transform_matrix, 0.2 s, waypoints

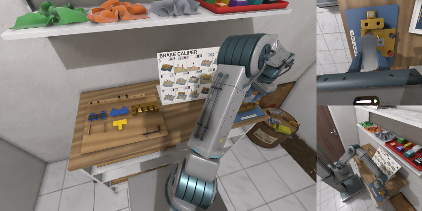R 347 -481 109, 0 0 -100, 100 0 0, 35. Base. Head -15 49. Camera -1 129 611, 64 -17 -75, -26 -96 0
matrix: -0.001 1.000 -0.002 0.347 1.000 0.001 -0.001 -0.481 -0.001 -0.002 -1.000 0.109; gripper: 0.035
base: 0.000 0.000 0.000
head: -0.266 0.848

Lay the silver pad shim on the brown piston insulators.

matrix: 0.000 1.000 -0.002 0.348 1.000 0.000 0.000 -0.480 0.000 -0.002 -1.000 0.108; gripper: 0.000
head: -0.263 0.848
